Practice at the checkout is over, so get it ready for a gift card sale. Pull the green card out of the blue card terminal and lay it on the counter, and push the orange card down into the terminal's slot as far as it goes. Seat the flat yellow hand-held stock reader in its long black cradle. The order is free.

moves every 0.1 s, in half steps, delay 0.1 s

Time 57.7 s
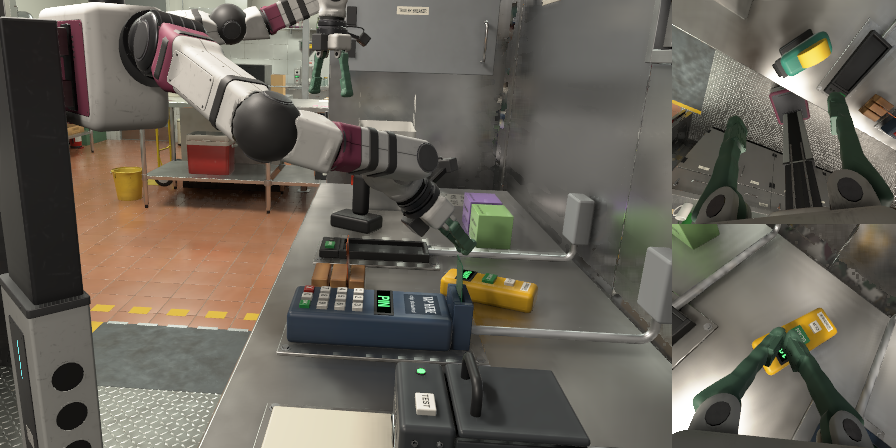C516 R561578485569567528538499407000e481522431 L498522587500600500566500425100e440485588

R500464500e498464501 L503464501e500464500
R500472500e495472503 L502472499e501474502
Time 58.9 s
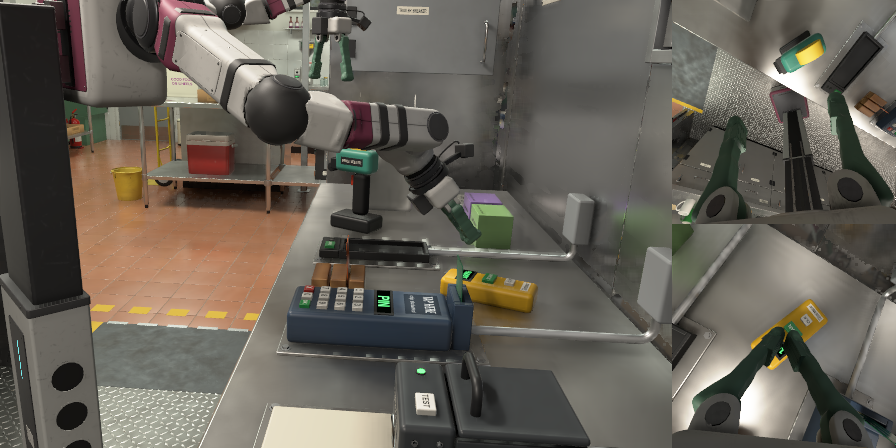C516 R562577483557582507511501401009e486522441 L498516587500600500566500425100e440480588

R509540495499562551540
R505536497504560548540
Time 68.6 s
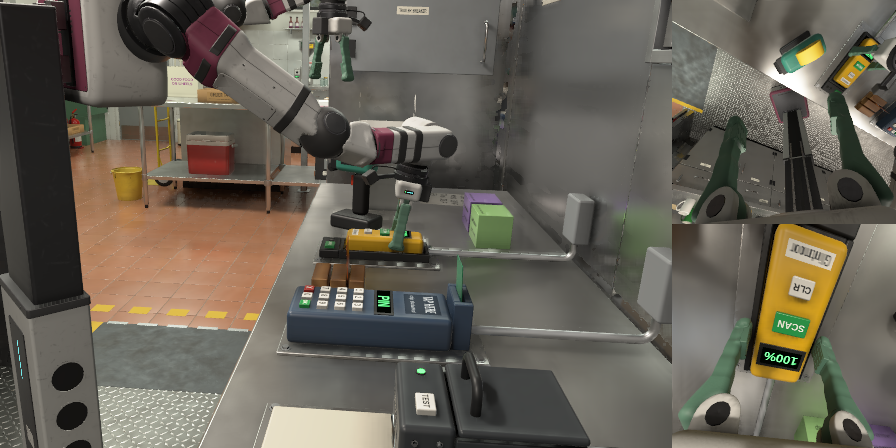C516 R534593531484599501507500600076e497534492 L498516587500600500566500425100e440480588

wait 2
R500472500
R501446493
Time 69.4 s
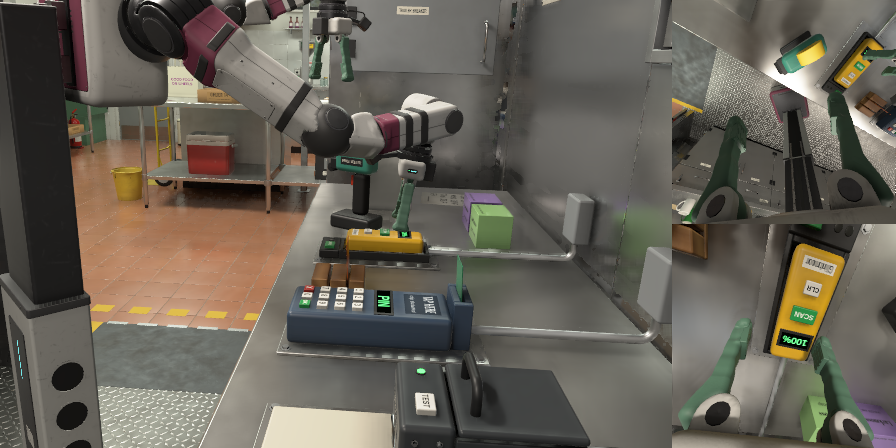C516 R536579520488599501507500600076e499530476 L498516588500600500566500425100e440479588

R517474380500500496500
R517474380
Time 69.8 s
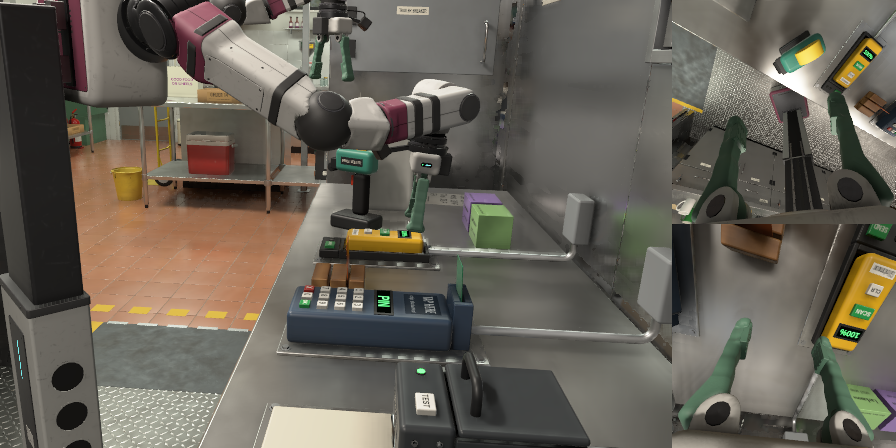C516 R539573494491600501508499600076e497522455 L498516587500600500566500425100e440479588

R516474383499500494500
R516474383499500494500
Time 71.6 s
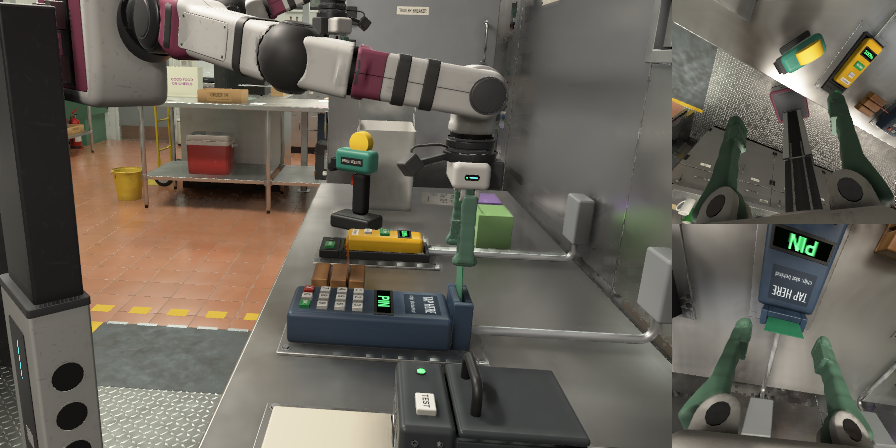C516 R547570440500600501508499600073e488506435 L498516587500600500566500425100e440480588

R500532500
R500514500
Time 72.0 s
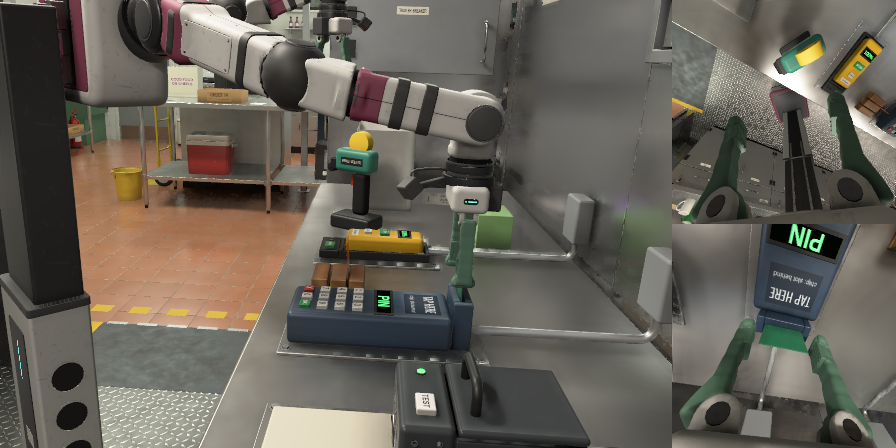C516 R547575440500600501508499600068e489509437 L498516587500600500566500425100e440479588

hold
R498500501500500500483
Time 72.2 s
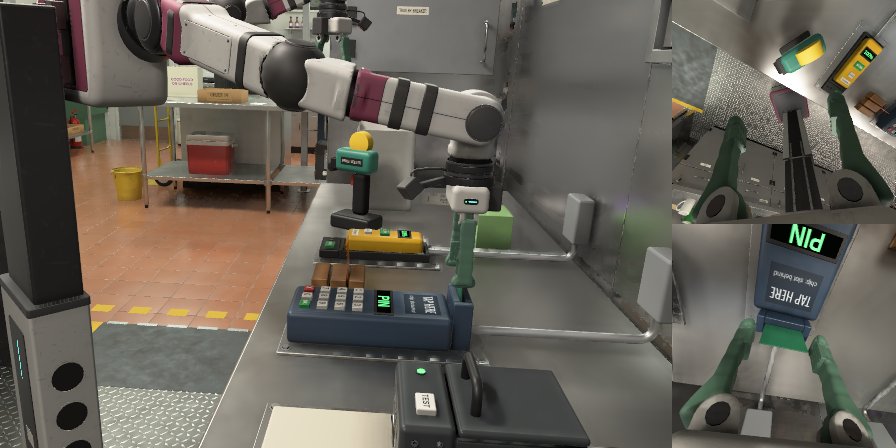C516 R547575440500600500508500600068e489509437 L498516587500600500566500425100e440479588

hold
R500500500
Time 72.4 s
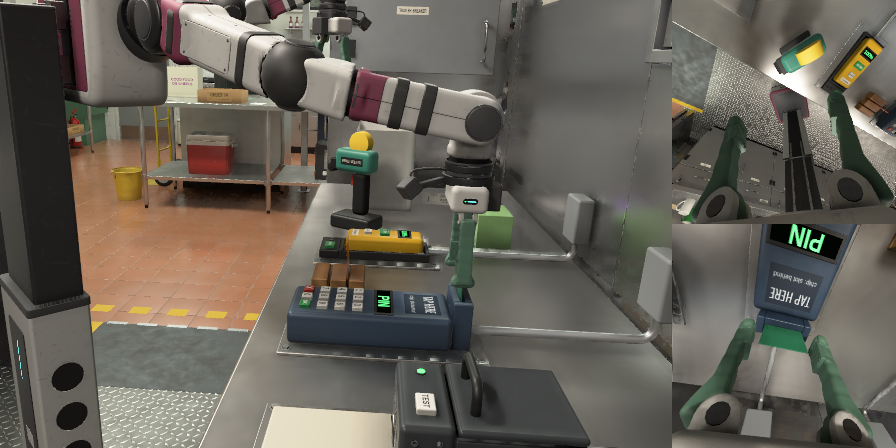C516 R547575440500600500508500600068e489509436 L498516587500600500566500425100e440480588

hold
hold
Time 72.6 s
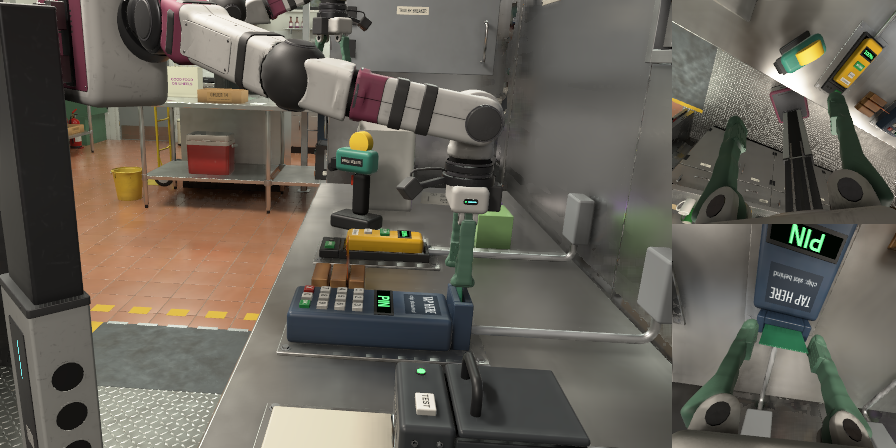C516 R547575440500600500508499600059e489509437 L498516587500600500566500425100e440480588

hold
hold
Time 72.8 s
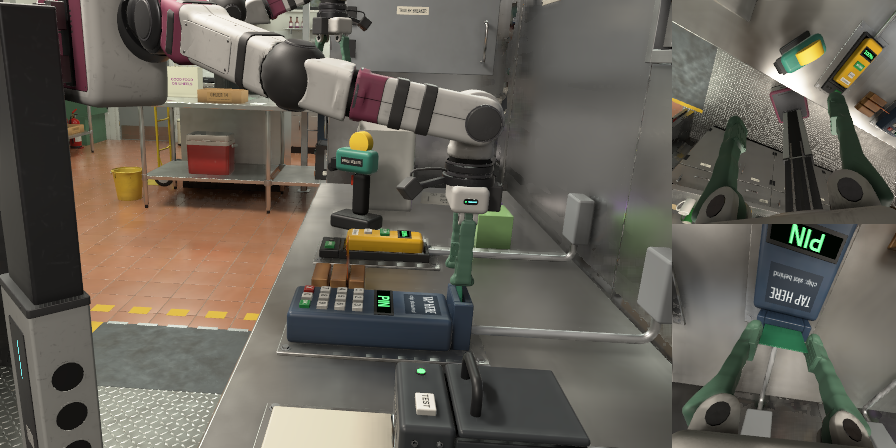C516 R547575440500600500508499600053e489509437 L498516587500600500566500425100e440480588

hold
R500472500
R500442500
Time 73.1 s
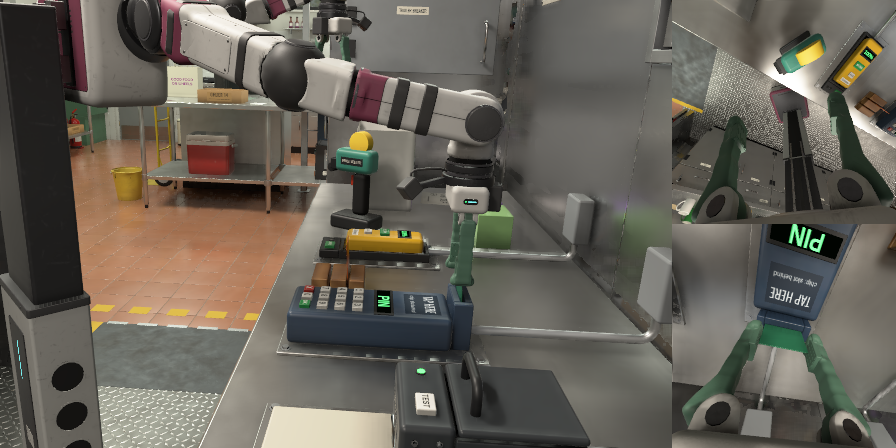C516 R547573440500600500508500600053e489507436 L498516587500600500566500425100e440480588

R499414505501496497500
R498406517502488492500
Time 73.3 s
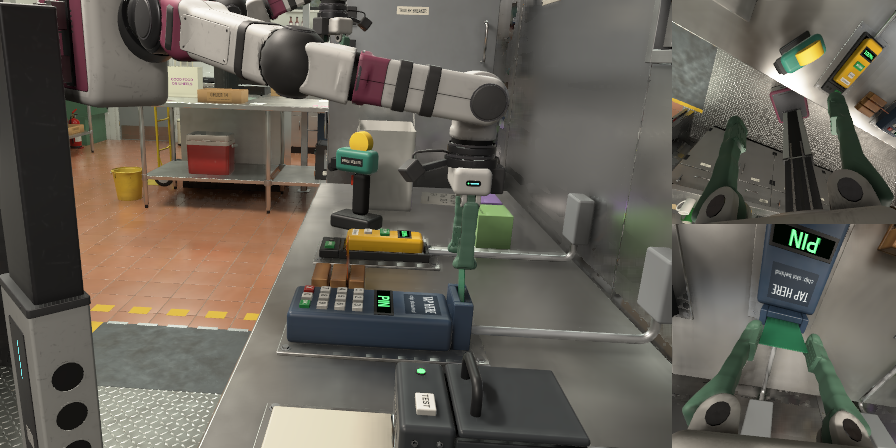C516 R547564440501600501507499600053e488501434 L498516587500600500566500425100e440479588

R501444550508470477500
R503496586512452465500
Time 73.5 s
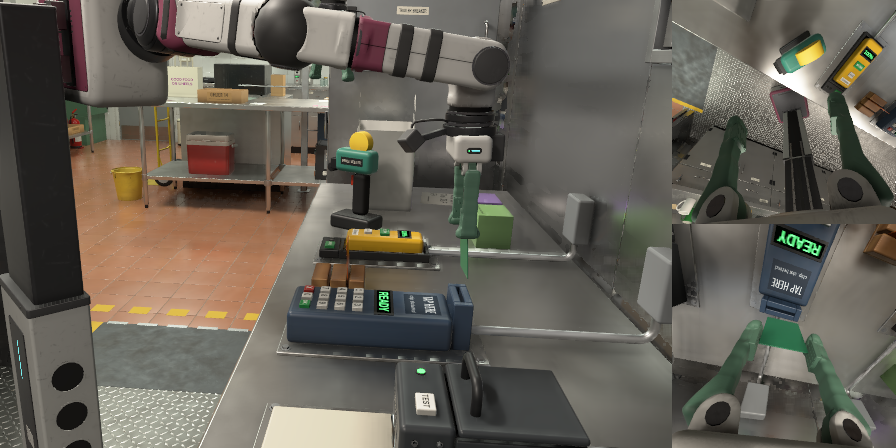C516 R548557445509600503496498600053e485492430 L498516587500600500566500425100e440479588

R500540601517448461500
R503566602522450458500
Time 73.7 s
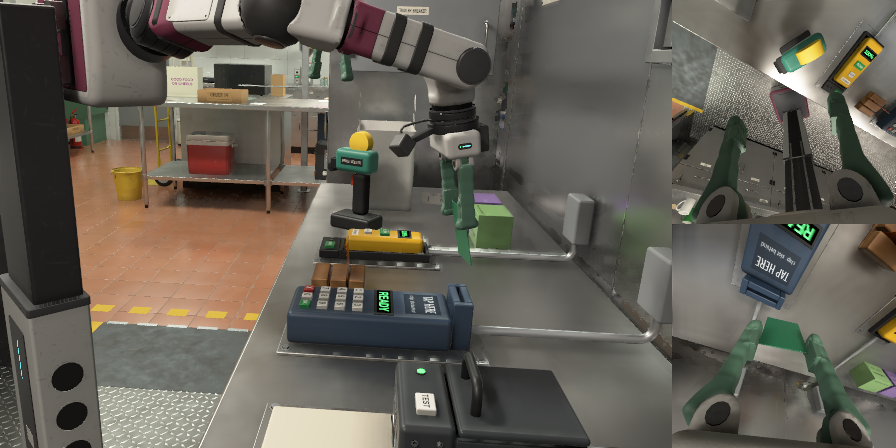C516 R547561456522597511476495597053e483490428 L498516587500600500566500425100e440479588

R505574601524454454500
R505572601523458452500
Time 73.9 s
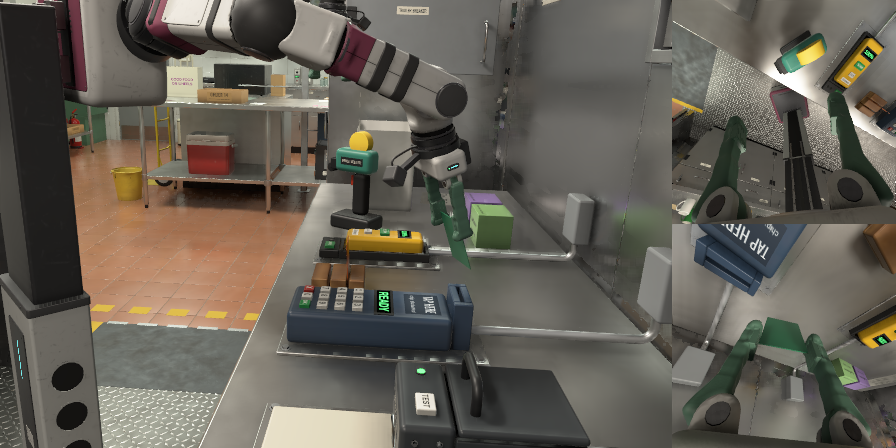C516 R548567464532593520462493592053e482494427 L498516587500600500566500425100e440480588

R503570602524462449500
R502568600524468449500
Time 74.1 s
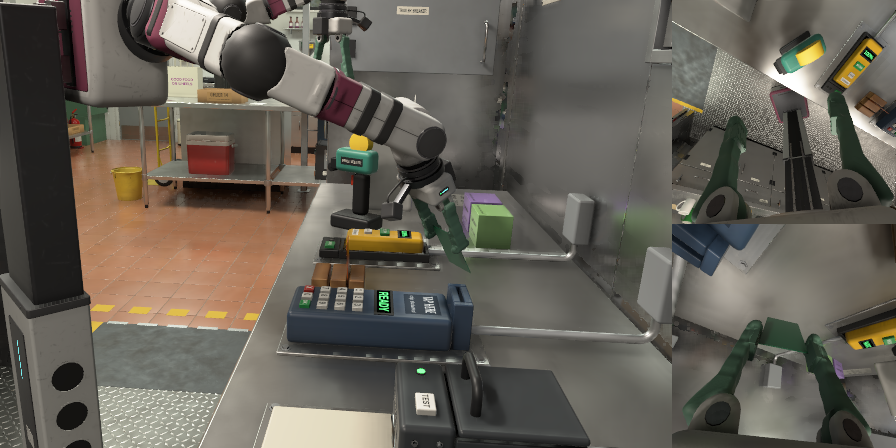C516 R549577477546581537444494583053e476513427 L498516587500600500566500425100e440479588

R500558581519478457500
R499552556513488470500
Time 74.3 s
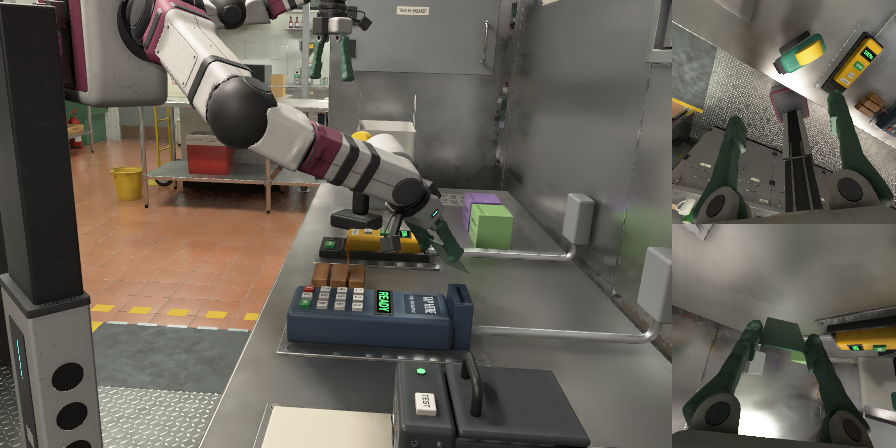C516 R549583486554569547436498577053e471526431 L498516587500600500566500425100e440480588

R498548529507494484500
R495544507
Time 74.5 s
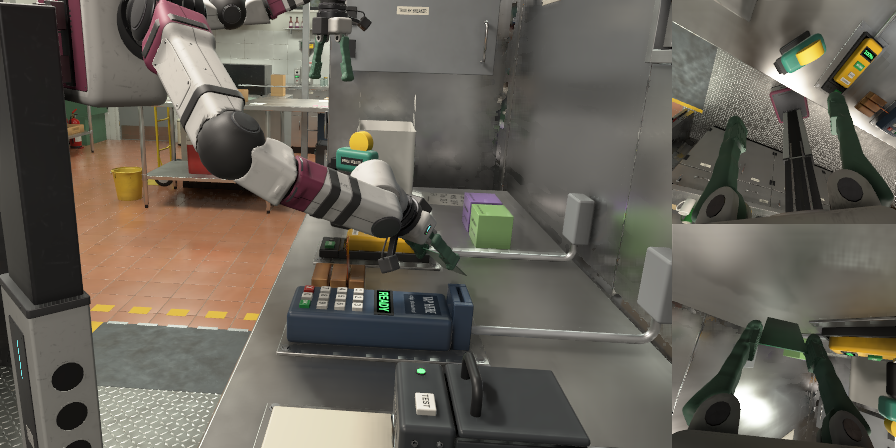C516 R549589490558564550434500575053e468535435 L498516587500600500566500425100e440480588

R493538495
R490530490
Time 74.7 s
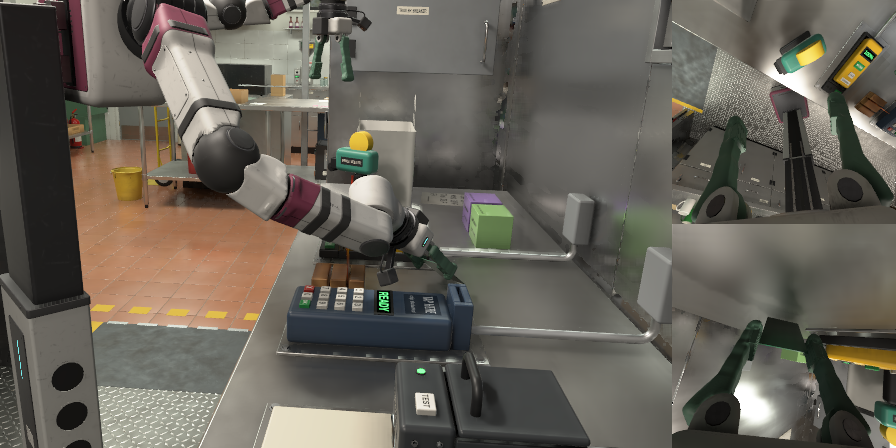C516 R548593489558564551434500575053e466538437 L498516587500600500566500425100e440480588

R488526491
R492522493
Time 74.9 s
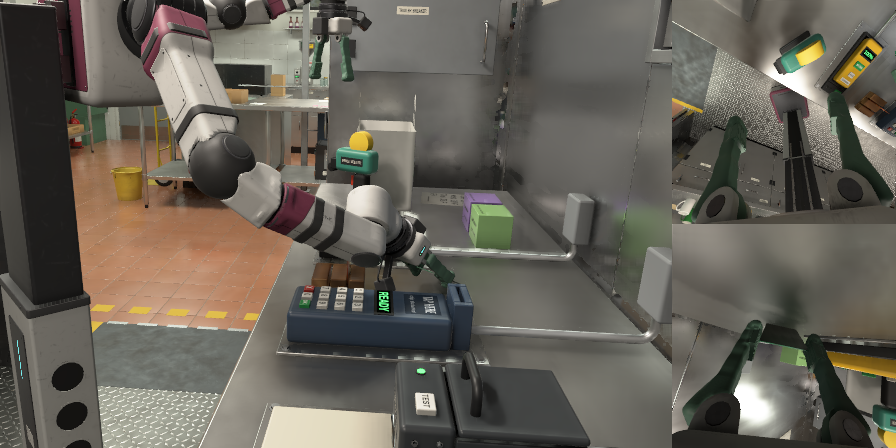C516 R547596488558564551434500575053e464540438 L498516587500600500566500425100e440480588

R496512498
hold
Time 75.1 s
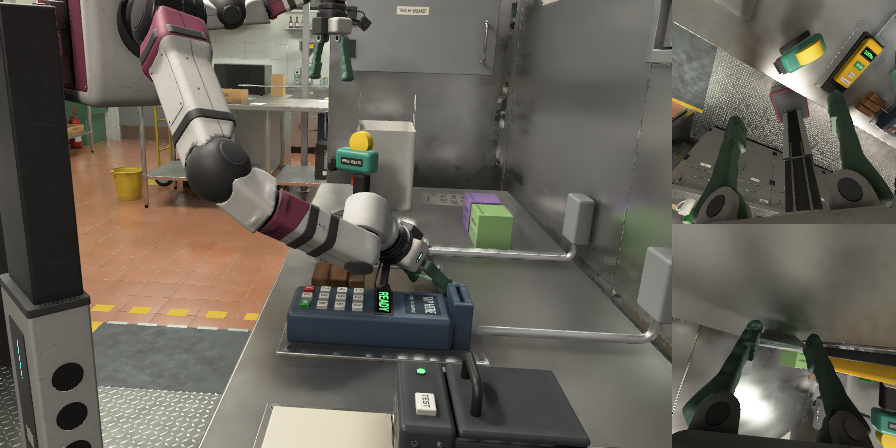C516 R546597488558564551434500575053e463540438 L498516587500600500566500425100e440480588

hold
hold
hold
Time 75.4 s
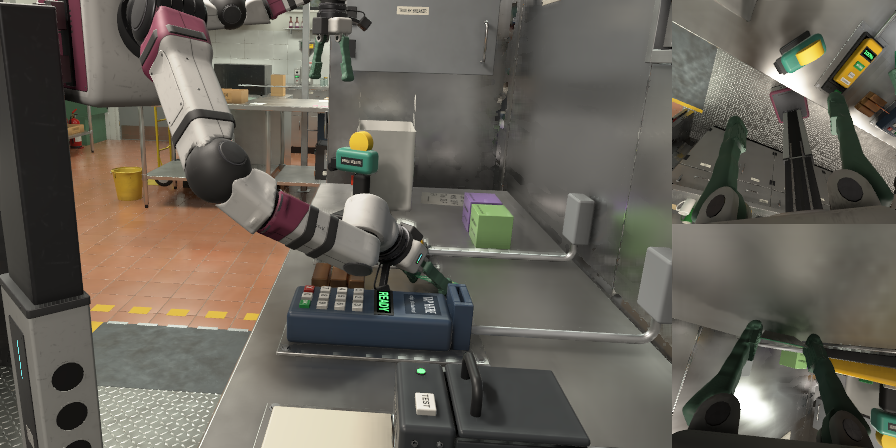C516 R546598488558564551434500575053e463541438 L498516587500600500566500425100e440480588

R500500500499500498513
hold
hold
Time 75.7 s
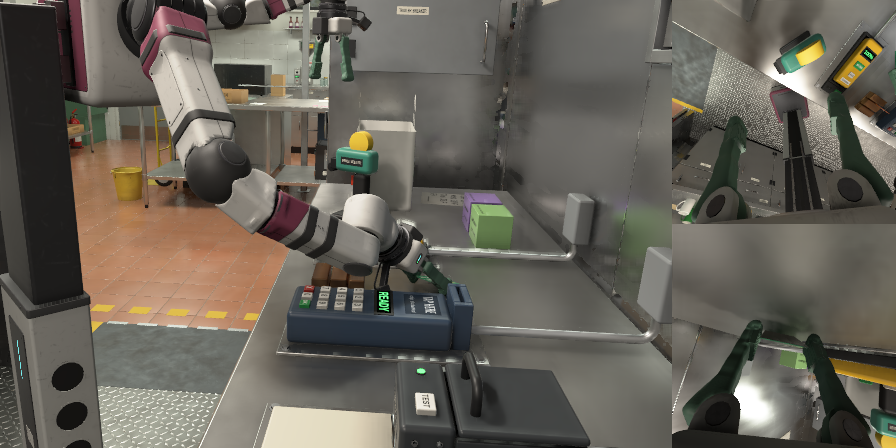C516 R546598488558564550434500575053e463541438 L498516587500600500566500425100e440480588

hold
hold
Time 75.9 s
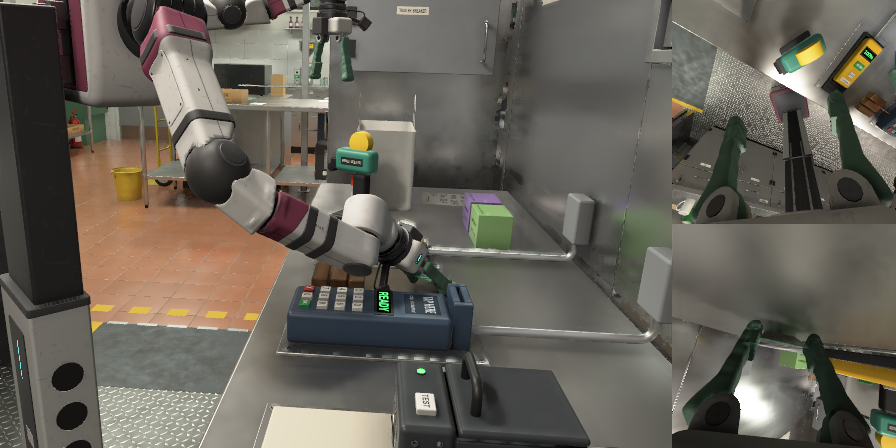C516 R546598488558564550434500575056e463541438 L498516587500600500566500425100e440480588

hold
hold
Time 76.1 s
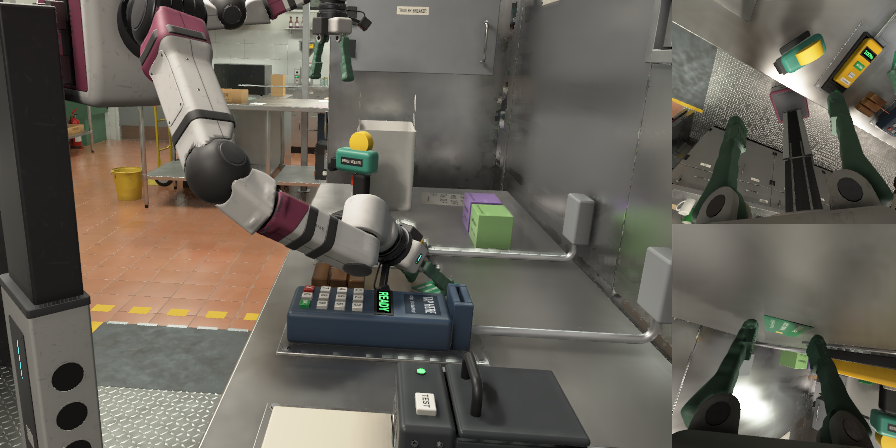C516 R546598488558564550434500575066e463541438 L498516587500600500566500425100e440480588

hold
hold
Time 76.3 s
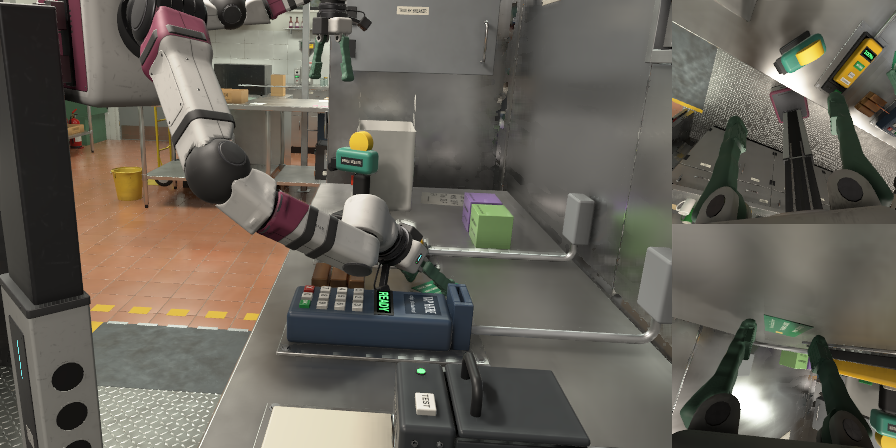C516 R546598488558564550434500575066e463541438 L498516587500600500566500425100e440480588

hold
R497474499501498502500
R491448500498494504500
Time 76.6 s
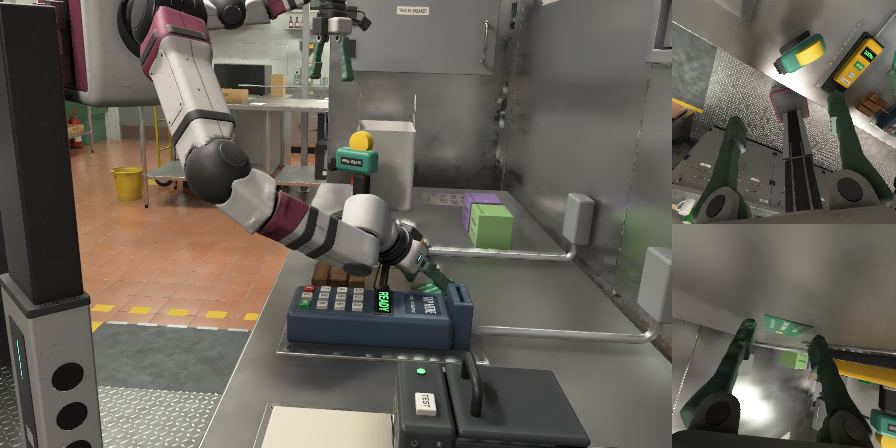C516 R546595488558564551434500575066e464539437 L498516587500600500566500425100e440480588

R468430500485482513500
R443422498473468525500
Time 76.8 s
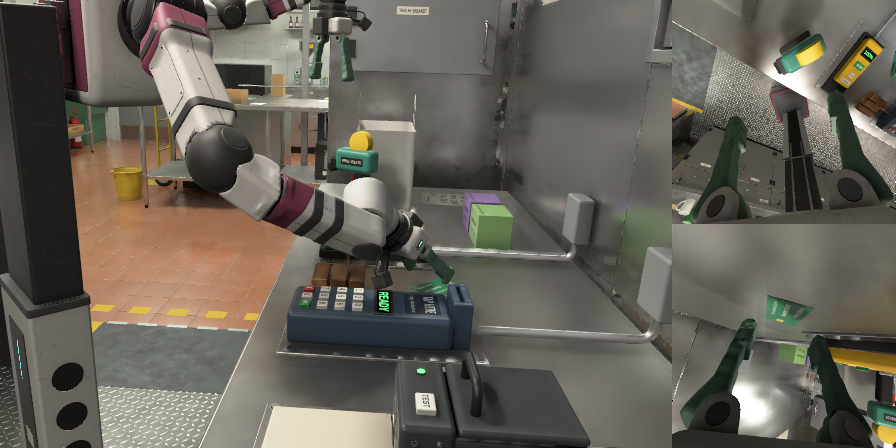C516 R543588488552569551430501571066e466530431 L498516587500600500566500425100e440479588

R422430496461454533500
R408442497451448535500
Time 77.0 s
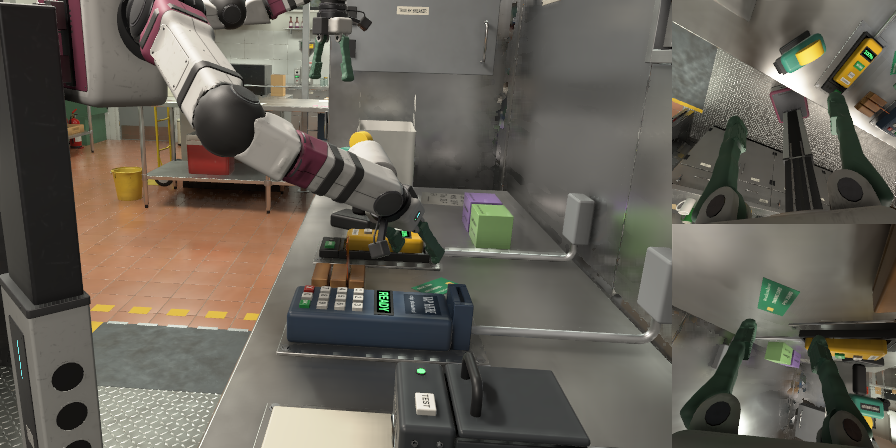C516 R535580487535581547419501559066e472516426 L498516587500600500566500425100e440479588

R406448496444444532500
R408456492442444528500
